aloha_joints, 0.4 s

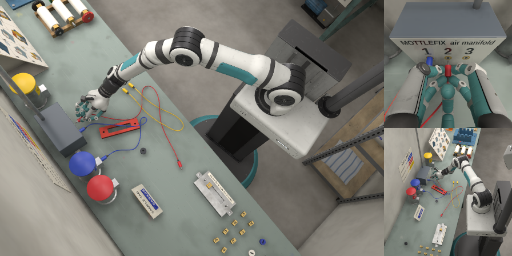R joints 64 76 72 94 37 8, 509 -578 50, 74 -15 -66, -64 -47 -61, 20, tips 0 -24 147, 23 -8 146, 7 7 145, 12 -17 93, -9 -5 145. Torso joints 872. Base. Camera 712 -63 1323, -35 -9 -93, -62 77 16
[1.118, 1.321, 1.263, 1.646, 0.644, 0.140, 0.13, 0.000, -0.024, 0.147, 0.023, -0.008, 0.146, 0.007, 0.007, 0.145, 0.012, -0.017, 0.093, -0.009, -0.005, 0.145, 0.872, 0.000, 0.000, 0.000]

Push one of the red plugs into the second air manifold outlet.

[1.105, 1.331, 1.234, 1.633, 0.636, 0.170, 0.04, 0.000, -0.024, 0.147, 0.023, -0.008, 0.146, 0.001, 0.002, 0.141, 0.012, -0.017, 0.093, -0.003, -0.001, 0.141, 0.872, 0.000, 0.000, 0.000]
